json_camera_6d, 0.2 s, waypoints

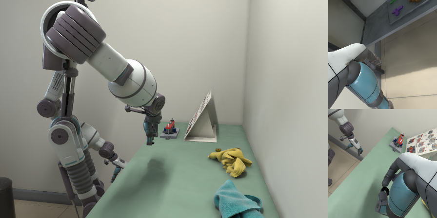R -58 158 1249, -1 98 21, 12 -21 97, 7, tips 24 38 133, 27 75 135, 9 56 79. L -275 482 1859, -9 94 33, -98 -3 -20, 119, tips 22 14 152, 30 -130 154, 6 -130 154. Camera 1281, 0 -98 -20
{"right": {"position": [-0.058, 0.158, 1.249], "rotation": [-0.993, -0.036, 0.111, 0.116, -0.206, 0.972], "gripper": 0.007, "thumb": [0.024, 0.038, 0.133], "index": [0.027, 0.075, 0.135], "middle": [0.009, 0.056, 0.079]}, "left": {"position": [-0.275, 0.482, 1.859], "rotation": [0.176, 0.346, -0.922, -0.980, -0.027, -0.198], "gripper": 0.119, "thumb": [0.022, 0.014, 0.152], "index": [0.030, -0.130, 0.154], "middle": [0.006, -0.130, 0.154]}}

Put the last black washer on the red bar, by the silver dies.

{"right": {"position": [-0.046, 0.141, 1.308], "rotation": [-0.984, -0.045, 0.170, 0.176, -0.213, 0.961], "gripper": 0.000, "thumb": [0.026, 0.049, 0.129], "index": [0.029, 0.065, 0.129], "middle": [0.009, 0.056, 0.079]}, "left": {"position": [-0.276, 0.481, 1.859], "rotation": [0.174, 0.349, -0.921, -0.980, -0.029, -0.196], "gripper": 0.119, "thumb": [0.022, 0.014, 0.152], "index": [0.030, -0.130, 0.154], "middle": [0.006, -0.130, 0.154]}}
